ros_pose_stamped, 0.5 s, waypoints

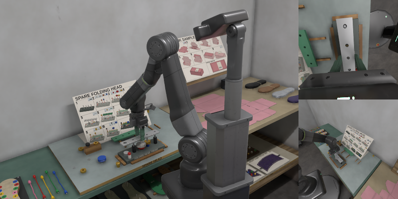R 411 131 917, 0 0 -100, -98 -19 0, 40. Base. Camera -876 551 1699, 86 -33 -39, -38 -92 -7
pose: {position: {x: 0.4115, y: 0.1312, z: 0.9172}, orientation: {x: 0.770, y: -0.638, z: -0.001, w: 0.000}}
gripper: {position: 0.0398}
base: {forward: 0.0000, left: 0.0000, turn_left: 0.000}

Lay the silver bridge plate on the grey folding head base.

pose: {position: {x: 0.4121, y: 0.1307, z: 0.9026}, orientation: {x: 0.770, y: -0.638, z: 0.000, w: 0.000}}
gripper: {position: 0.0005}
base: {forward: 0.0002, left: -0.0001, turn_left: 0.000}
